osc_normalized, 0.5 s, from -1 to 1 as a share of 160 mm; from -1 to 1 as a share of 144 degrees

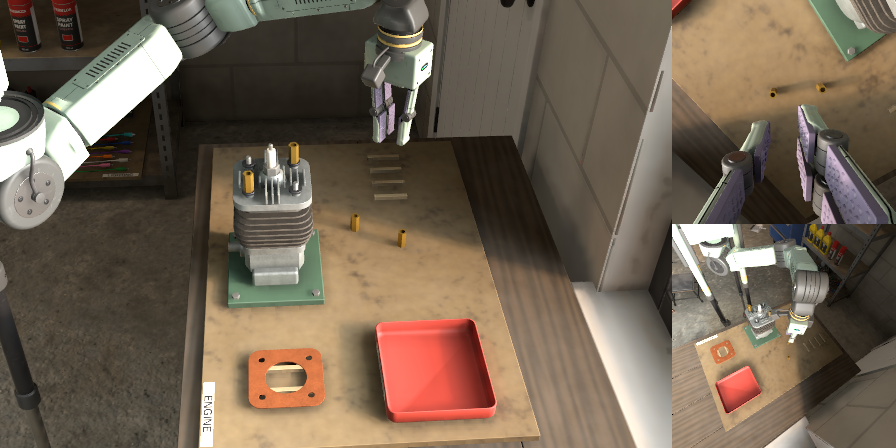R 778 86 247, 0 -1 -100, -79 61 0, 21. Base. Camera 593 -1036 1005, 7 76 -64, 100 -7 2

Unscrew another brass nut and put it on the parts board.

[-0.737, -0.063, 0.108, 0.001, -0.003, -0.269, 0.65, 0.000, 0.000, 0.000]
